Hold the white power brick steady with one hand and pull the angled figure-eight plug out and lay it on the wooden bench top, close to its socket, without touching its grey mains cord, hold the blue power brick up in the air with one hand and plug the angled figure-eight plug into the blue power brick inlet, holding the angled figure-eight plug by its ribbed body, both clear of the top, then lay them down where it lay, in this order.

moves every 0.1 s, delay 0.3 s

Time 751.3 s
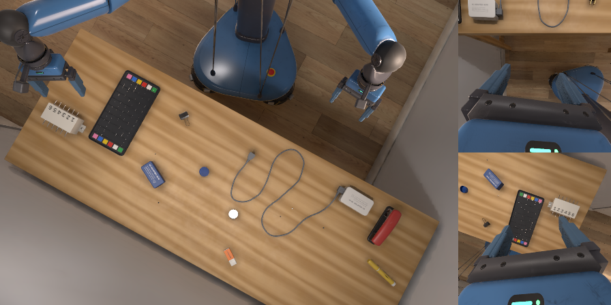C587 R383721304501593463400500498094e438696375 L590744300492593464420516558094e566702395

hold
B502502500
B506507501
B512514502
B519521503
B524527503
B528532504
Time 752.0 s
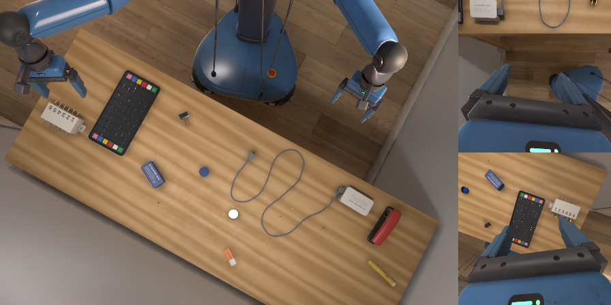C587 R384721302501593463400500497094e439696374 L591743299492593463420516558094e567702393

B532536505
B534539505
B535540505
B535540505
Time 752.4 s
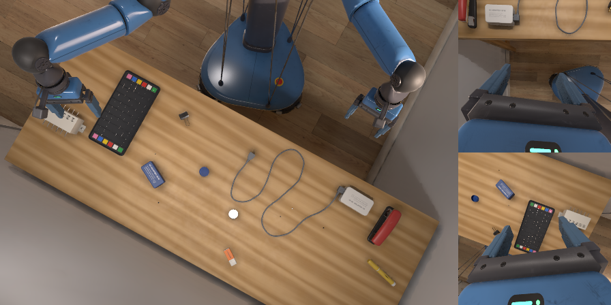C587 R397721287502593463400500496094e449696361 L604744285492593463419516557094e577702382

B535539505
B533538505
B530534505
B526529504
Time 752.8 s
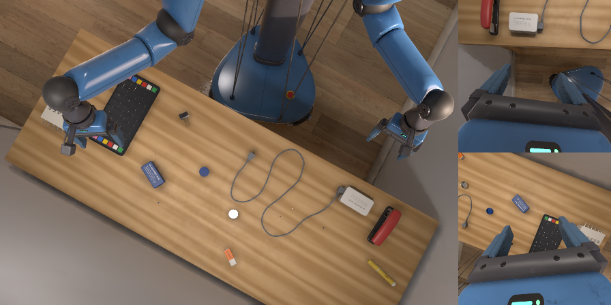C587 R413721266502593463400500495094e464696342 L620744268493593463419516556094e592702364

B522524503
B516518502
B510511501
hold
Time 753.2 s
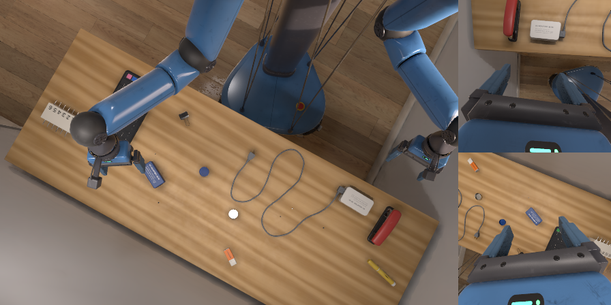C587 R428721249502593463400500493094e478696325 L635744254493593464418515555094e606702349

hold
hold
hold
hold
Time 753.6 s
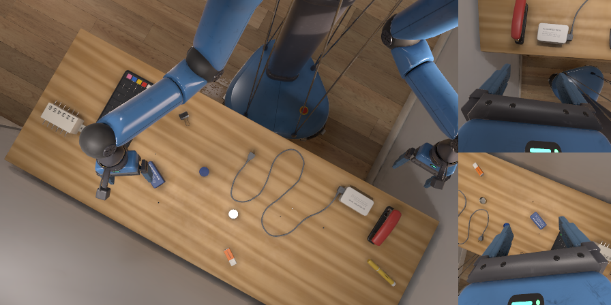C587 R431721244502593463400500493094e483696319 L638744250493593464418515555094e610702344

hold
R509502490499498500460 L500504497501503500492
R517505483497495500460 L498506496502505500500
R521506480497494500460 L497507496502506500500
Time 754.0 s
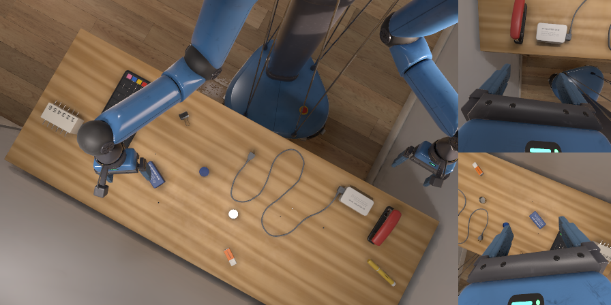C587 R431721245503593463400500493094e482696319 L638744251493593463418516554094e610702344

R524506479496493500500 L497508496502507500500
R527507477496493499466 L497509494502508501500
R530508475496492499500 L497509494503509501500
R534508474495492500500 L497510494503509501500
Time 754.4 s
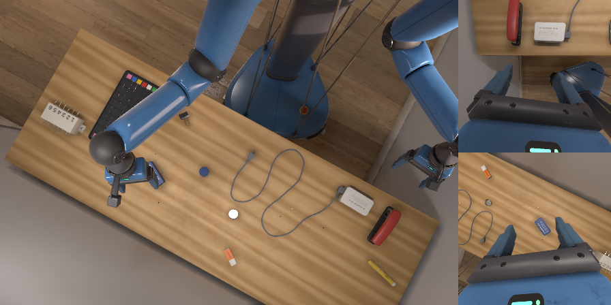C587 R438723237505591460401500486074e485696318 L637747249491594466422514561086e611703342

R537508475495492499500 L496510493503510501500
R539508476495491498500 L496509493503511501500
R541509477495491499500 L495509493503511501500
R545509478494491498500 L495509493502511501500
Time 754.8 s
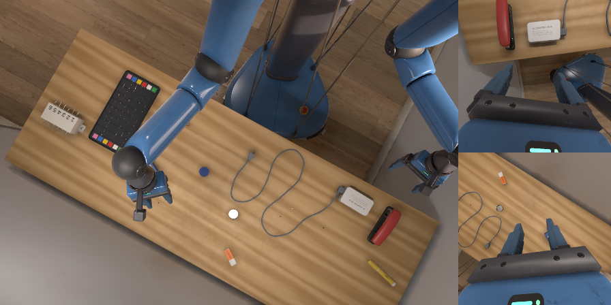C587 R453727227511589455403499474048e489697317 L636751246485595472431510572086e614703337

R548509480494491498500 L495509493502511502500
R550509481494491498500 L495508493503512502500
R551509483494491497500 L495507493503512502500
R553509485495491497500 L495507493502512502500
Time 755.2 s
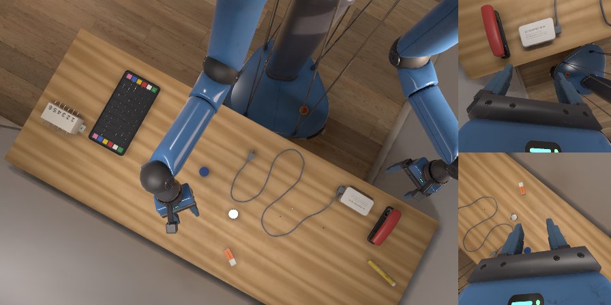C587 R472731217520584450408499461048e494697316 L633755242479595479445506583086e616704330

R554509488495491497500 L494507493502513502500
R555510491495491497500 L494506493502513503500
R556509493495491497500 L494505493502512503500
R556509497495491496500 L494504494502513503500
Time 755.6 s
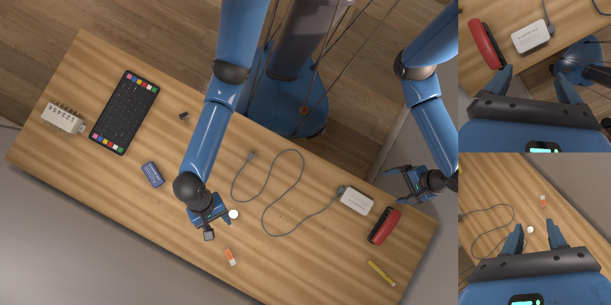C587 R496735209530580448414499448048e500698316 L631759239473595487461501592086e619703323

R556509500495492496500 L494503494502513504500
R555510502495492496500 L494503494501512504500
R554509505496492496500 L494502494501513504500
R552509508496493496500 L493501494501513504500
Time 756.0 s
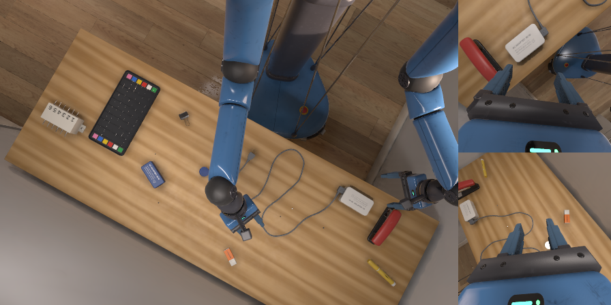C587 R521740207541574447422499437048e505699318 L628761236467594497481497598086e622702315

R552509510496493496500 L493500494501512504500
R550509513497493496500 L494500495501512505500
R547509515497494496500 L494499495501511505500
R545509516497494496500 L494498496501511505500
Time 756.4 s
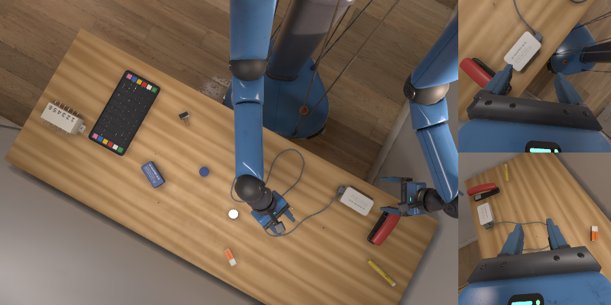C587 R545744210551568448430498429048e510700320 L625762233461592506501494600086e624700307

R544509518498494497500 L494498496501511505500
R540508518498495497500 L494497496500510504500
R537508519498495497500 L494496496500510504500
R535508520498495497500 L494496497500510505500
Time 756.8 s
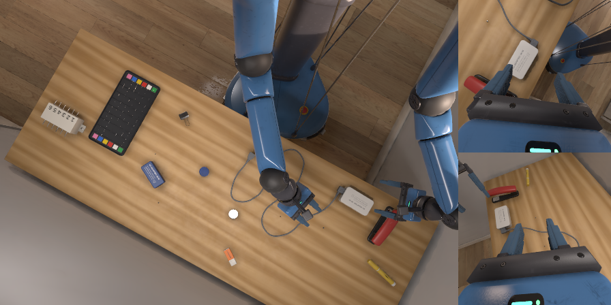C587 R566749217560563450437499423048e514701323 L623762231456588515519493598086e626697299

R532507521498496497500 L495496497500509505500
R529507521499496497500 L496496497500508505500
R527507520499496498500 L495496498500508505500
R524506518499497498500 L495496498500507504500
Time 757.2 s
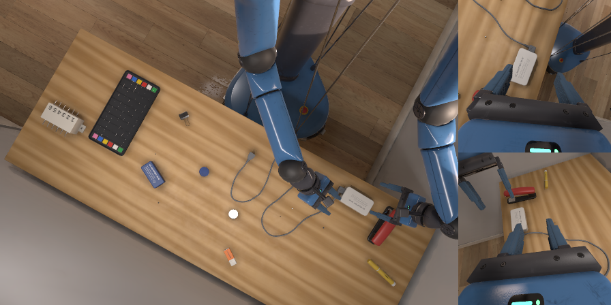C587 R583752226566559453442499418048e516701326 L620761229452585522534496594086e627695293

R521506518499497498500 L496496498500506504500
R518506517500497498500 L497496498500506503500
R515505515500498499500 L497496499500505503500
R508503509 L498497500500503502500
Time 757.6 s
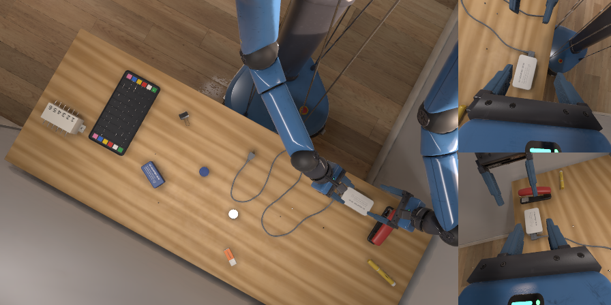C587 R594755235570556456447500415048e517702329 L618759228449582527545498589086e628692288

R503501503500499500500
R500499500
hold
L500501500
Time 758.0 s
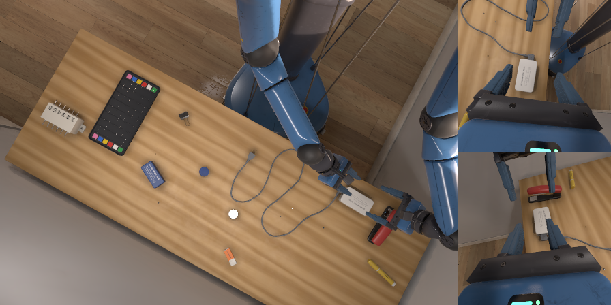C587 R599757240572555457449500414048e518702331 L617758228448580531551500586086e628690285

R500505500e500505500 L500505500e500504499
R500513500e500513500 L500512500e500513499
R500520500e500519500 L500520500e500519499
R500524500e500521499 L500524500e500520498
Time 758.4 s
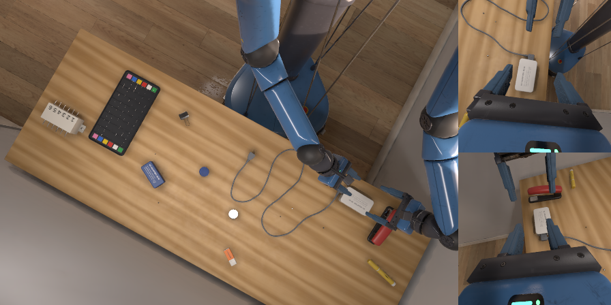C587 R599757240572555458449500414048e518702331 L617758228448580530551500586086e628690285

R500525500e501520499 L500525500e500519498
R500521500e500520500 L500521499e500519499
R500515500e499520501 L500515500e500521501
R500508501e499516502 L500508500e499517502
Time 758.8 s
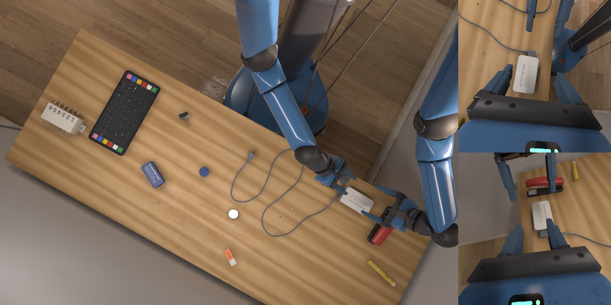C587 R599767240572555458449500414048e518709330 L617768228448580531551500586086e628697284

L500502501
hold
hold
L500500500
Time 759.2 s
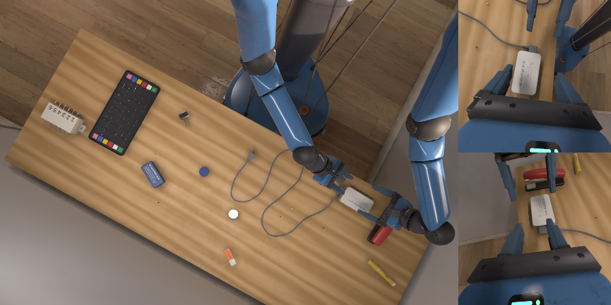C587 R599773240572555458449500414048e518718331 L617773227448580530551500586086e628705284

R500500499500500500483 L500500500500500500493
R502507493 L495508498
R505516485499500499500 L489518497
R506519484 L487523496
R505518489 L489523496
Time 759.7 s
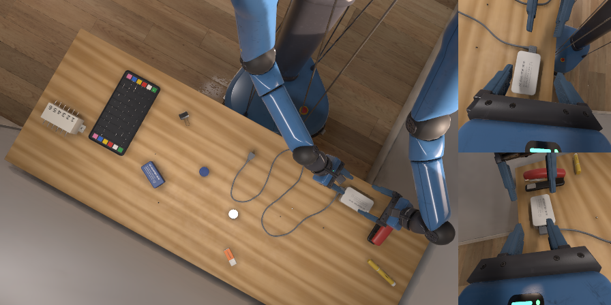C587 R599773240572555458449500414048e518718330 L617773228448580530551500586086e628706285

R503514495 L493518498
R501509499 L496514501
R501504500 L499507501
L500502501
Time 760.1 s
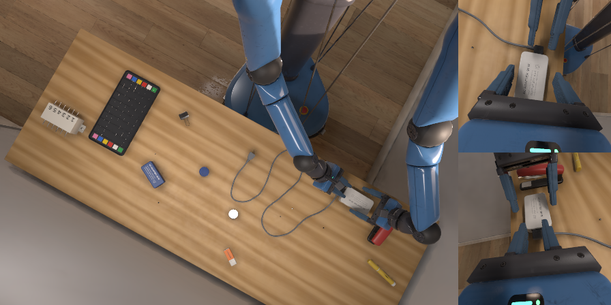C587 R602780234573554457449500414031e523715322 L612782226448580531551500586079e627702279

hold
hold
R500500500500500500470 L500500500500500500460
L500500500500501500460
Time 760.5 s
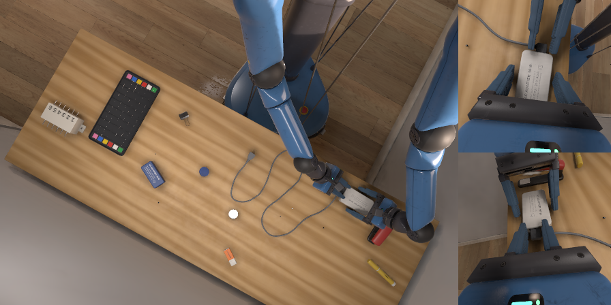C587 R602783233572554457449500414031e524714320 L611786226448580531551500586079e627700277

L500500500500501500460
hold
L500499500500499500460
L500499500500499500490
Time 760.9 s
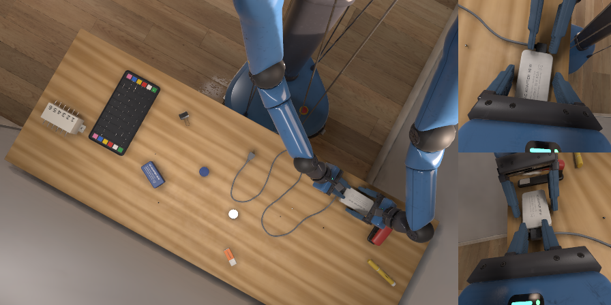C587 R602783233572554457449500414024e524714320 L611787226448580531551500586079e627700276

L500499500500500500490
R497500502 L500499500500500500490
R494500504
R491500506
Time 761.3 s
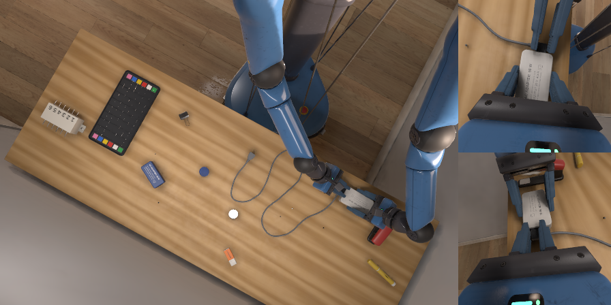C587 R602783233572554457449500414021e524714320 L611787226448580531551500586061e627700276

R488501507 L502500499
R486501509
R485501509
R486503509501499501500
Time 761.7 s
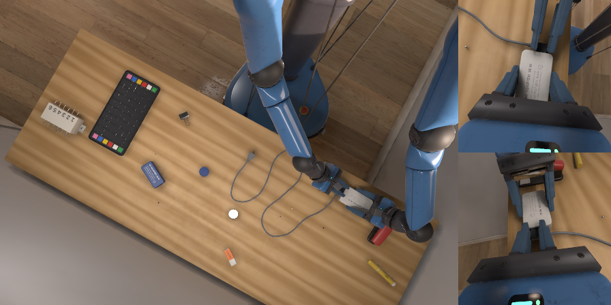C587 R601783234573553457449500414021e523715321 L610786227447579531551500586061e627700277

R491503505500497500500
R495503502500496500500
R497502501500496500500
hold
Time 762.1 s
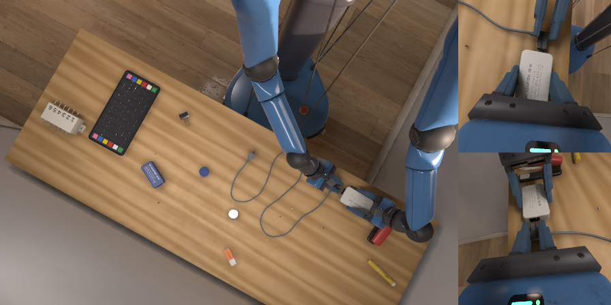C587 R596783237573554458450500414021e520716326 L611787226448580531551500586061e627700276

hold
hold
hold
hold
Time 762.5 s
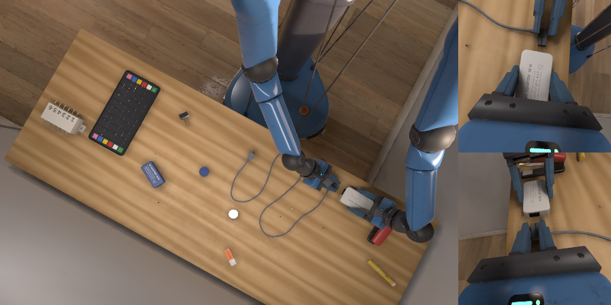C587 R594784238575554461454500411021e519716325 L611787226448580531551500586061e627700276

L500499501
hold
hold
R500500500500500500510 L500499500500500500521
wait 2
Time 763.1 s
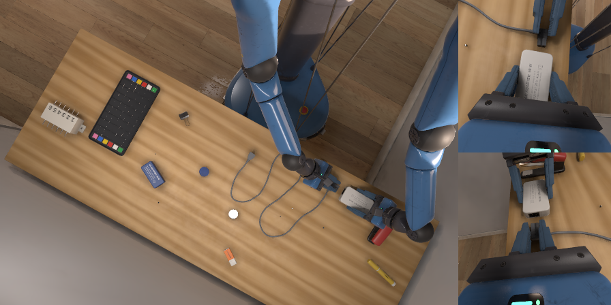C587 R594784238575554461454500411021e519716325 L611787226448580531551500586061e627701277

hold
hold
hold
L500499500
R498493501 L499490500499501499500
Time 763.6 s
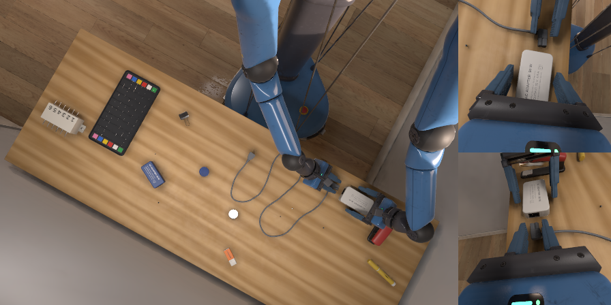C587 R594784238575554461454500411031e519716324 L611786226448580531551500586082e627701277

R494484501501501501500 L499477501497502499500
R483476502501503501500 L498475502492505496500
R468471503501505501540 L497480502486508493500
R457473504502506502540 L496485502479513490500
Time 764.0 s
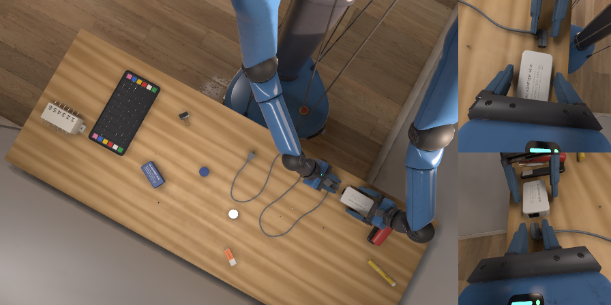C587 R594783238575554461454500411031e519716325 L611785226449580530551500586082e627702279

R453479504502506502540 L495487501474518487500
R450485504502505501540 L494488501471521486500
R448489503502505501540 L493489501470524485500
R447491503501505502532 L492490501471527485500
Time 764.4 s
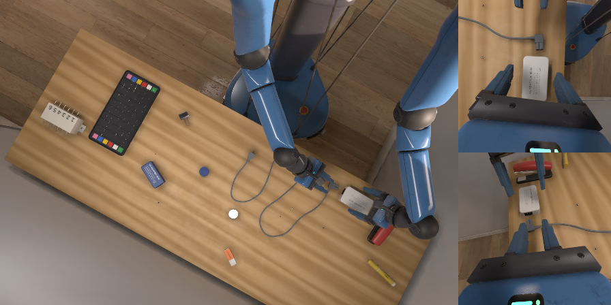C587 R581772239571557458448501414031e513719336 L610775226461590518562512577082e622711294

R447493504501505502500 L492491502473528484500
R447496504502504502500 L491492502475529483500
R446497504502504502500 L490492502476531483500
R445498504501505502500 L489493503479532483500
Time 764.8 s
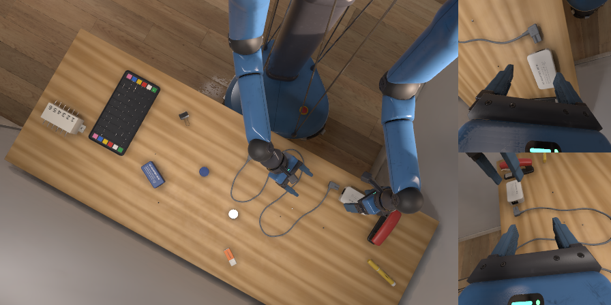C587 R558766240566559454442501419071e509719346 L607770227484598485589521541082e616718315

R445498503501505502500 L488494505482532481500
R446499503502504502500 L487495505485533479460
R446500503501504502500 L487497506488534478460
R445501503501504502500 L488499507492533477460
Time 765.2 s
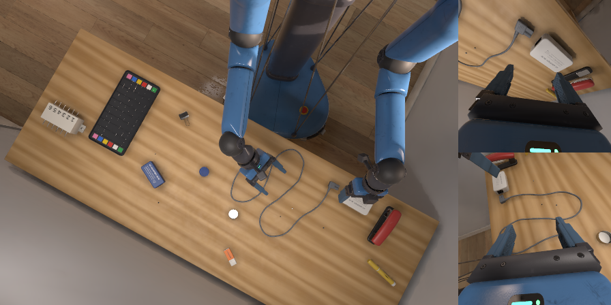C587 R534765242561562451436502423083e510719349 L603767228495590456600501491082e616719333

R445501503502504502500 L488499508496532474500
R445502503502505502500 L488500508499531472473
R445503503501505502500 L489502508502528470500
R445503504501504502500 L490504509505526468500
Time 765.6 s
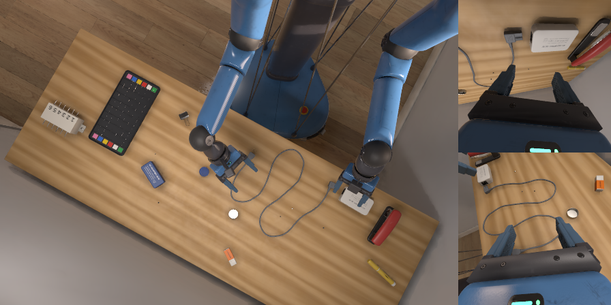C587 R510764243556565448431502428083e510719346 L597765231498581442576464446068e619718342

R445503504502504502500 L491504509508523466500
R444504503502504501500 L494505508510520465500
R444504503501504501500 L495506508512517464500
R445504504501504502500 L495507508513513463500
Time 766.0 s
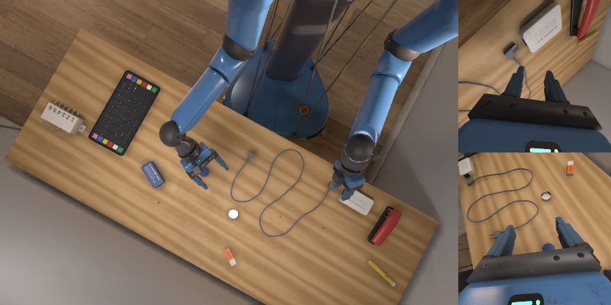C587 R485765245551567446426501433083e505719339 L592766234510582443523443421042e620719340

R445505504502504502500 L496507508513510462500
R445505504502504502500 L498508507513507464500
R446505505501504502500 L499508505512504469500
R450505504501504502500 L501510503509501477500
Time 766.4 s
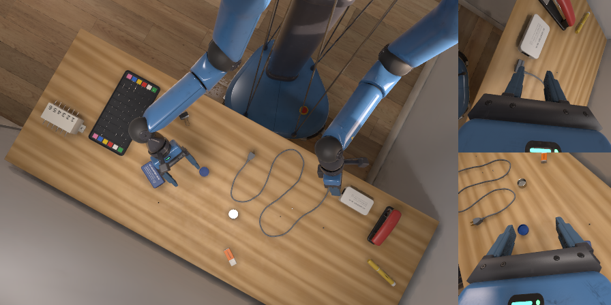C587 R461767246546569444422501437083e493717331 L590769238541577452472461413041e615719329

R457505503501503502500 L502513502505500486500
R471504503501502502500 L502512501503500493500
R488501502
hold
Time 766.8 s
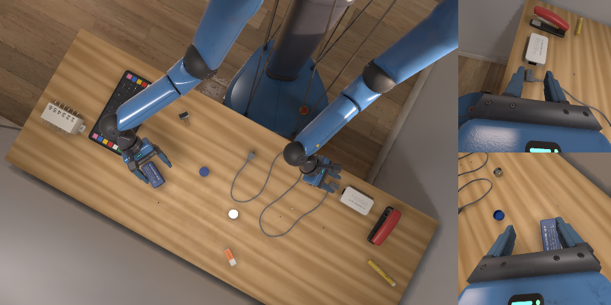C587 R437770248541571443419501442083e478711325 L589773240571558460454495411041e603717318

hold
hold
L500500500
R499500500
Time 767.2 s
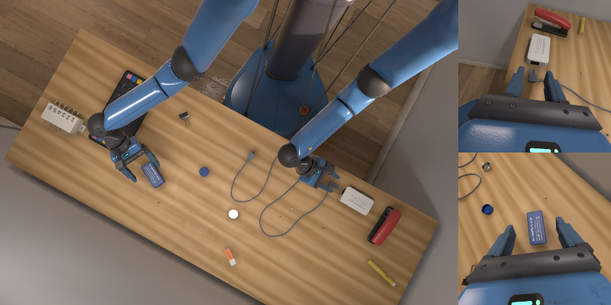C587 R429771248540572443418500443083e472708323 L590776240575555462454500411041e600716315

L500501500
hold
hold
hold
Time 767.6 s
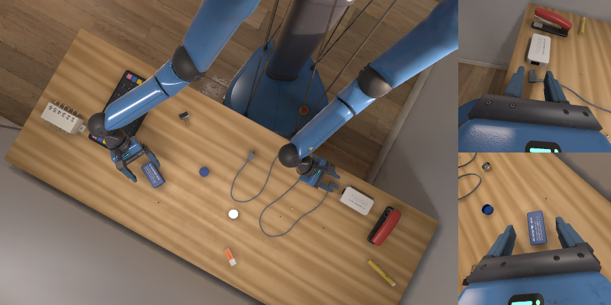C587 R429771248539572443418500443083e472708323 L590776240574555462454500411041e600716315

R504512494500501500483 L502510498499498500489
R508524489 L503519497497496501500
R509527488 L503519497497496501500
R506524491 L502514498
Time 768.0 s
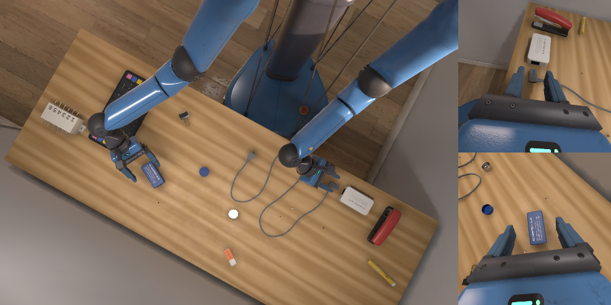C587 R429771248539572443417500444083e472708323 L590777240574555462455500411041e600716315

R504518494 L501510499
R503513498 L501506500500499501500
R501506500 L501503501
hold
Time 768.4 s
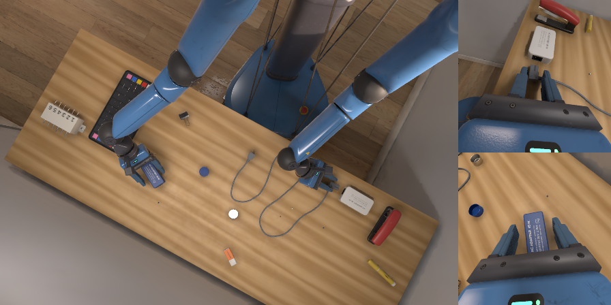C587 R433783243539572442417500444065e470706318 L591784239576554464459497409030e596715311

hold
hold
R500500500501500500460 L500500500500500500469
R500500500500500500460
R500500500500500500460
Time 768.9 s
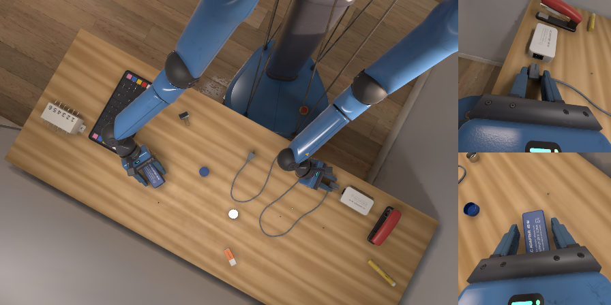C587 R433785243539572442417500444066e468704317 L591786239576555464459497409030e595714310

R500500500500500500460
R500499500500500500460
R500499500500500500490
R500498500500500500490 L500498500
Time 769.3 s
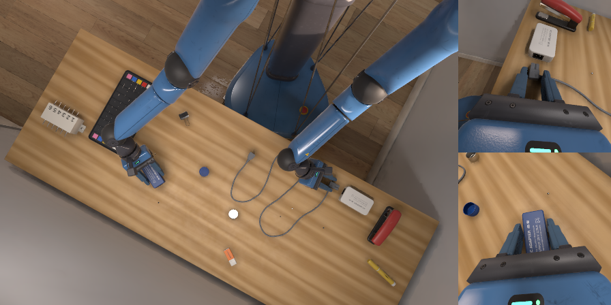C587 R433785243539572443417500444044e468704317 L591786239576555464459497409030e595714310

R503487501500500500490 L499488500
R508476504500499500500 L497477501499500501500
R522472510500495500500 L493475501496497507500
R535473515499491500500 L488477502493493515500
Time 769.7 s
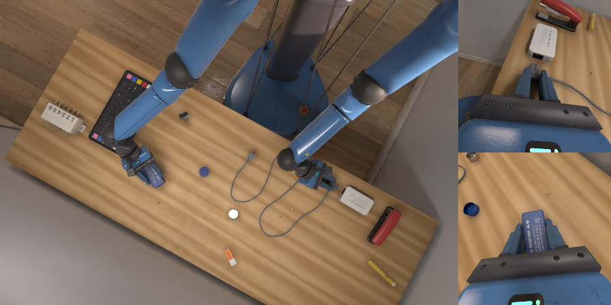C587 R433785243539572443417500444044e468704317 L591785239576555464459497409020e596714310

R544480519499487499500 L482479502489488525500
R547488520499484499500 L477482501486485533500
R548493520500483499500 L473485500485482538500
R548495521500483499500 L470488500485480540500
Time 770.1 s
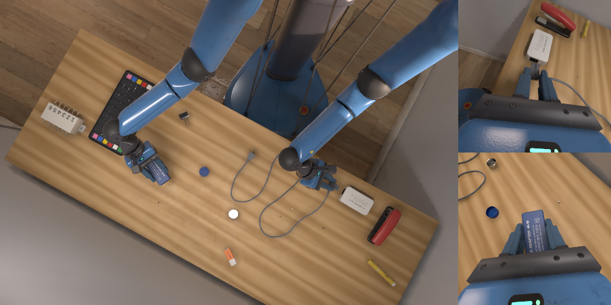C587 R442774247542573446421500439044e480712324 L588775239571561465465487407020e600716315

R548495521499483499500 L469490501486479540500
R546494520499485499500 L469490501489478540500
R537493517500489499500 L469491502492478539500
R527493512500492499500 L469493502496478538500
